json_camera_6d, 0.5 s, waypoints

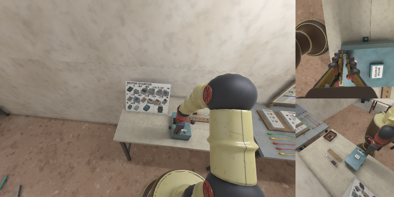R 221 256 910, 1 67 74, 14 -74 66, 8. Base. Camera 972, 0 -67 -75
{"arm": {"position": [0.221, 0.256, 0.910], "rotation": [-0.990, -0.100, 0.097, 0.139, -0.738, 0.660], "gripper": 0.008}, "base": [0.000, 0.000, 0.000]}

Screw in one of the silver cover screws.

{"arm": {"position": [0.216, 0.260, 0.906], "rotation": [-0.219, -0.726, 0.651, 0.976, -0.164, 0.146], "gripper": 0.000}, "base": [0.000, 0.000, 0.000]}
